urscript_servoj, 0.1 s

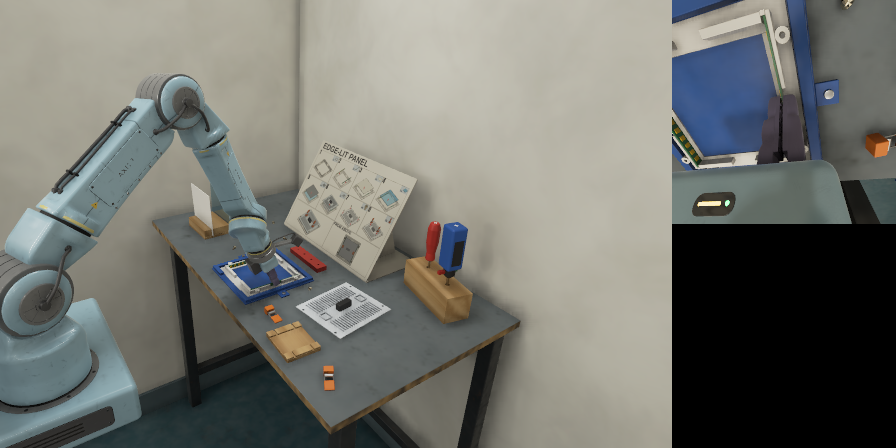R joints -21 47 -9 113 -120 -1 -43, 580 122 823, 35 0 -94, -1 -100 -1, 1. Torso joints 529. Base. Camera 71 -796 1481, 55 72 -43, 81 -59 4
servoj([-0.3734, 0.8149, -0.1488, 1.9784, -2.0888, -0.0152, -0.7461])
rq_move(252)
set_torso([0.529])
set_base([0.000, 0.000, 0.0000])

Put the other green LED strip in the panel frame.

servoj([-0.3177, 0.8120, -0.0697, 1.9926, -2.1151, 0.0617, -0.7805])
rq_move(255)
set_base([0.000, 0.000, 0.0007])
